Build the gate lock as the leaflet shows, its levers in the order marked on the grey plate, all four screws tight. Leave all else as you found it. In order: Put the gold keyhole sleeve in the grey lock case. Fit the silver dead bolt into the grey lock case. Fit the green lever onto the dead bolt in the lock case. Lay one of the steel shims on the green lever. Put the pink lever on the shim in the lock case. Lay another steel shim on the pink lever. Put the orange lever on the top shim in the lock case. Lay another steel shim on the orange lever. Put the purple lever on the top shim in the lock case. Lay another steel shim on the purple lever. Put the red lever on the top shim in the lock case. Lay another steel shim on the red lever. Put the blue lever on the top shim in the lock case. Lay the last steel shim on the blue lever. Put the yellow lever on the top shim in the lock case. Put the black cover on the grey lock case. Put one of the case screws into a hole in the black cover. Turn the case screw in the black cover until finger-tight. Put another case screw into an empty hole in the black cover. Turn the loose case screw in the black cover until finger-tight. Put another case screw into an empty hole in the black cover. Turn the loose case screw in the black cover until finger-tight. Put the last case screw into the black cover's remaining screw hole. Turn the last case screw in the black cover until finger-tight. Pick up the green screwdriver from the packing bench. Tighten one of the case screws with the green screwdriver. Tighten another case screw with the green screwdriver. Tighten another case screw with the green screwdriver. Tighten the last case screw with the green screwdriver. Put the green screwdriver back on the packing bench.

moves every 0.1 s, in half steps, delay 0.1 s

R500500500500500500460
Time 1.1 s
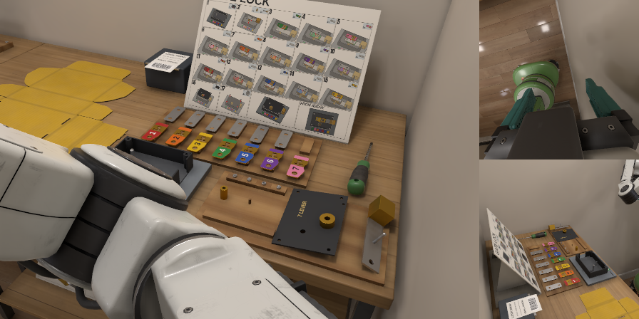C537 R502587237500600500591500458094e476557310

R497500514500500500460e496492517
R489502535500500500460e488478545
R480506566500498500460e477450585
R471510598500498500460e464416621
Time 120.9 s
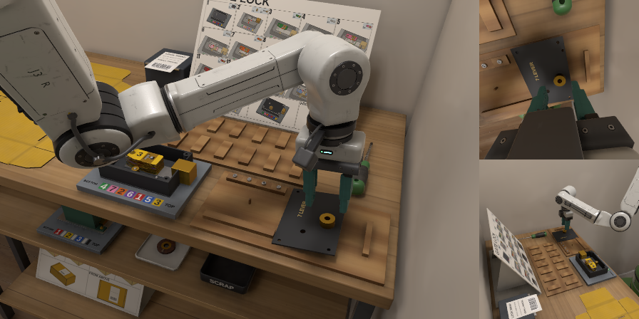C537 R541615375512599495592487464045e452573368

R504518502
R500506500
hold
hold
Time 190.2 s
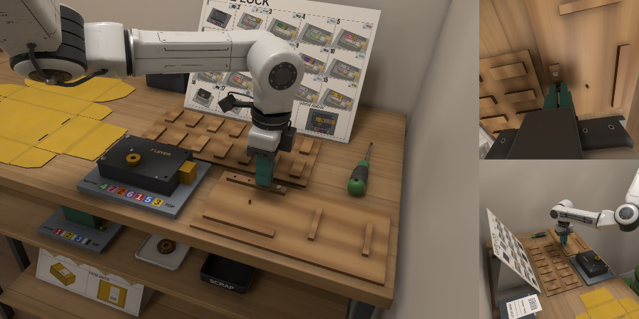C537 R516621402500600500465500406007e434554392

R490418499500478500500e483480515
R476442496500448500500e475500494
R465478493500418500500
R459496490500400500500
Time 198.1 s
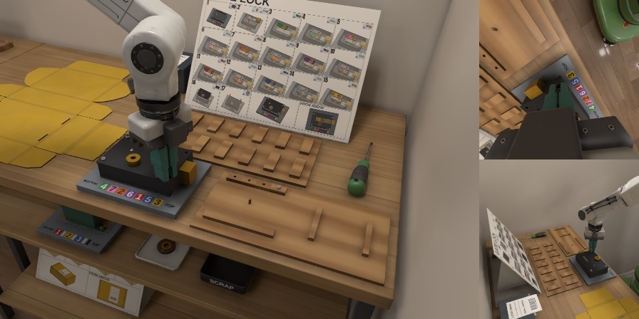C537 R471615393501600500425500434007e408504408

R497500502501604502500e496504498
R498500501501606502500e499504498
R498500501501606502500e498498501
R498500501500606500500e499502498
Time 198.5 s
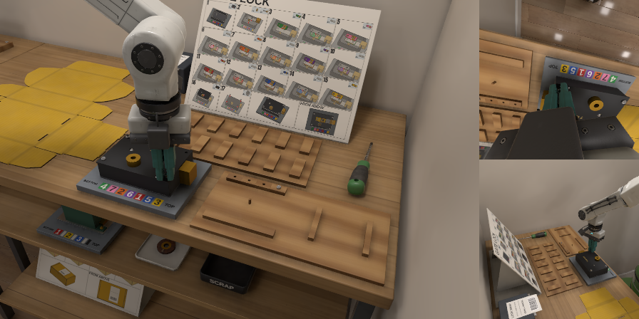C537 R471615393500600500401500515007e408504408

R498500501500604500510e500498500
R498500501500604500506e502502499
R498500501501590502500e492508495
R500500500500516500500e470532478
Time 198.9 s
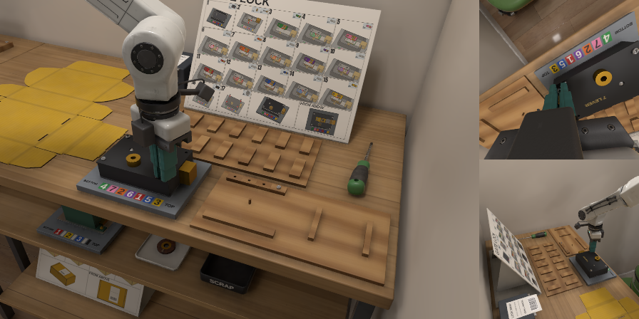C537 R471615394500600500431500572007e408504408

R500500500500436500500
R500500500500392500500
R502498499502384499500e454562453
R500500500502384499500
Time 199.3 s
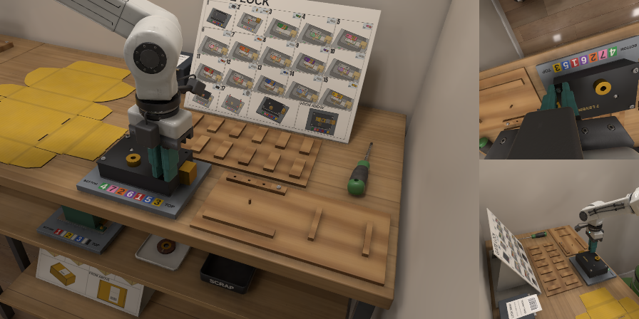C537 R471615394500600500403500525013e398516399

R499500498500384500500
R500500500500384500500
R502500499500386500500
R502500499500386500500e484570439
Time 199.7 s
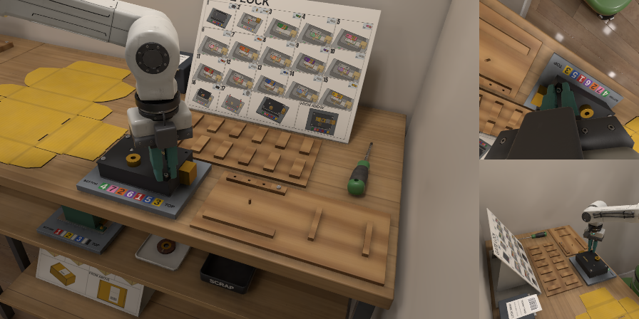C537 R471615394500600500417500444013e392529388

R500500500500384500500
R499500498501384502500
R500500500501384502500
R500500500500386500500
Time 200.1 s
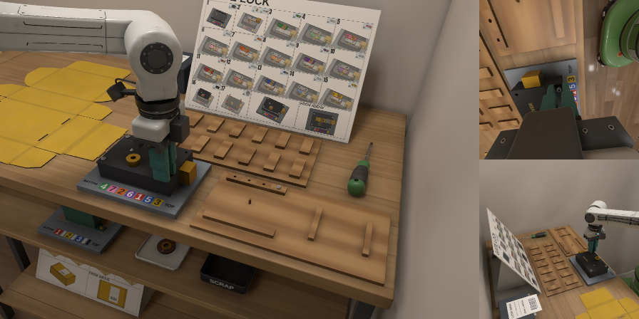C537 R471615394500600500477500403013e391541377

R500500500500390500500e509556443
R502500499500390500500
R502500499500386500500
R500500500500384500500
